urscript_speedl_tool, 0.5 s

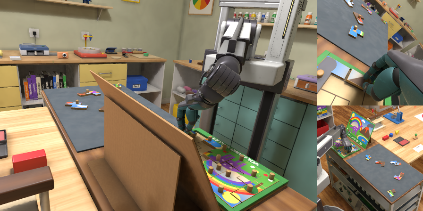R 115 320 662, -1 100 1, -45 -2 90, 5, tips 15 38 122, 24 56 121, 7 60 122, -8 30 73, -17 32 64. Base. Camera 360, 3 34 94, 100 -9 0

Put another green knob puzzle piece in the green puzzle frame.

speedl(in_tool([0.009, 0.005, 0.014, 0.00, 0.00, 0.00]), a=5)
rq_move(255)
set_thumb([0.000, 0.000, 0.000])
set_index([0.000, 0.000, 0.000])
set_middle([0.000, 0.000, 0.000])
set_ring([0.000, 0.000, 0.000])
set_little([0.000, 0.000, 0.000])
set_base([0.000, 0.000, 0.000])
